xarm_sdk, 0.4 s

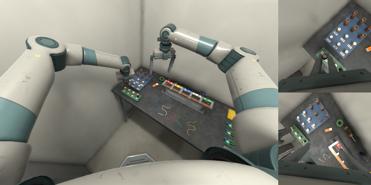R 673 -242 251, 0 0 -100, 0 -100 0, 128. L 714 20 111, 26 4 -96, 15 -99 0, 21. Camera 133 -11 705, 62 -9 -78, -14 -99 0
right.set_servo_cartesian([672.9, -242.1, 250.9, -180.0, 0.2, 0.0])
right.set_gripper_position(850)
left.set_servo_cartesian([713.6, 20.2, 111.2, -180.0, -15.5, 8.9])
left.set_gripper_position(136)

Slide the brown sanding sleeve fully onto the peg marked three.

right.set_servo_cartesian([672.2, -243.3, 250.5, -180.0, 0.1, 0.0])
left.set_servo_cartesian([667.9, -29.1, 112.8, -179.8, -15.3, 8.9])
left.set_gripper_position(84)
